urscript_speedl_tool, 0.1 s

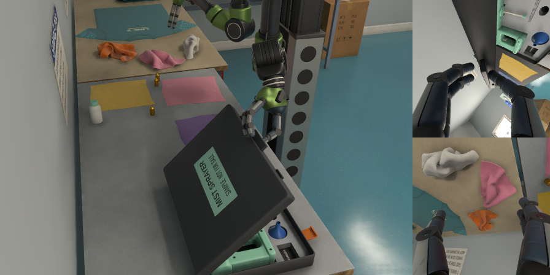R -154 641 2017, -24 94 24, -15 21 -97, 126, tips 0 -75 146, 12 74 147, -12 74 147. L 132 601 903, -41 52 -75, 80 59 -3, 24, tips 0 21 145, 12 -21 146, -12 -20 146. Base. Camera 884, 0 56 83, 100 0 0

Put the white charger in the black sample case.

speedl(in_tool([0.000, 0.000, 0.000, 0.00, 0.00, 0.00]), a=5) # right
rq_move(0) # right
set_thumb([0.000, 0.000, 0.000]) # right
set_index([0.000, 0.000, 0.000]) # right
set_middle([0.000, 0.000, 0.000]) # right
speedl(in_tool([-0.025, -0.110, 0.019, 0.00, 0.02, 0.24]), a=5) # left
rq_move(210) # left
set_thumb([0.000, 0.000, 0.000]) # left
set_index([0.000, 0.000, 0.000]) # left
set_middle([0.000, 0.000, 0.000]) # left
set_base([0.000, 0.000, 0.00])
